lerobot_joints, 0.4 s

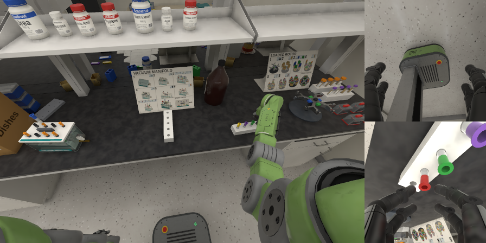R joints 34 25 32 40 148 81 84, 605 -600 1000, 32 -39 -87, 77 64 -1, 29, tips 18 -23 147, 18 22 146, -18 23 147, -18 -23 147. L joints 84 8 -11 69 147 99 -128, 98 435 694, -7 -28 -96, 97 -26 0, 126, tips 18 74 147, 18 -74 147, -18 -74 147, -18 74 147. Torso joints 845. Base. Head -8 51. Camera 107 -11 1686, 62 -9 -78, -14 -99 0
{"right_j1.pos": 34.5, "right_j2.pos": 25.0, "right_j3.pos": 32.1, "right_j4.pos": 40.0, "right_j5.pos": 148.4, "right_j6.pos": 80.7, "right_j7.pos": 83.6, "right_grip.pos": 23, "right_thumb_x.pos": 18.4, "right_thumb_y.pos": -22.6, "right_thumb_z.pos": 147.0, "right_index_x.pos": 18.4, "right_index_y.pos": 22.4, "right_index_z.pos": 146.4, "right_middle_x.pos": -18.4, "right_middle_y.pos": 23.1, "right_middle_z.pos": 146.8, "right_ring_x.pos": -18.4, "right_ring_y.pos": -23.1, "right_ring_z.pos": 147.0, "left_j1.pos": 83.6, "left_j2.pos": 7.8, "left_j3.pos": -11.2, "left_j4.pos": 68.7, "left_j5.pos": 147.4, "left_j6.pos": 98.8, "left_j7.pos": -128.2, "left_grip.pos": 100, "left_thumb_x.pos": 18.4, "left_thumb_y.pos": 74.0, "left_thumb_z.pos": 146.6, "left_index_x.pos": 18.4, "left_index_y.pos": -74.1, "left_index_z.pos": 146.5, "left_middle_x.pos": -18.4, "left_middle_y.pos": -74.1, "left_middle_z.pos": 146.5, "left_ring_x.pos": -18.4, "left_ring_y.pos": 74.0, "left_ring_z.pos": 146.6, "t1.pos": 845.2, "forward.pos": 0.0, "left.pos": 0.0, "turn_left.pos": 0.0, "pan.pos": -8.1, "tilt.pos": 51.5}

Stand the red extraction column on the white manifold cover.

{"right_j1.pos": 34.6, "right_j2.pos": 25.4, "right_j3.pos": 29.4, "right_j4.pos": 39.5, "right_j5.pos": 149.7, "right_j6.pos": 76.9, "right_j7.pos": 85.4, "right_grip.pos": 12, "right_thumb_x.pos": 18.4, "right_thumb_y.pos": -14.4, "right_thumb_z.pos": 147.0, "right_index_x.pos": 18.4, "right_index_y.pos": 15.8, "right_index_z.pos": 146.9, "right_middle_x.pos": -18.4, "right_middle_y.pos": 15.7, "right_middle_z.pos": 146.8, "right_ring_x.pos": -18.4, "right_ring_y.pos": -15.4, "right_ring_z.pos": 147.0, "left_j1.pos": 83.6, "left_j2.pos": 7.8, "left_j3.pos": -11.2, "left_j4.pos": 68.7, "left_j5.pos": 147.4, "left_j6.pos": 98.8, "left_j7.pos": -128.2, "left_grip.pos": 100, "left_thumb_x.pos": 18.4, "left_thumb_y.pos": 74.0, "left_thumb_z.pos": 146.6, "left_index_x.pos": 18.4, "left_index_y.pos": -74.1, "left_index_z.pos": 146.5, "left_middle_x.pos": -18.4, "left_middle_y.pos": -74.1, "left_middle_z.pos": 146.5, "left_ring_x.pos": -18.4, "left_ring_y.pos": 74.1, "left_ring_z.pos": 146.5, "t1.pos": 845.3, "forward.pos": 0.0, "left.pos": -0.1, "turn_left.pos": 0.0, "pan.pos": -8.1, "tilt.pos": 51.5}
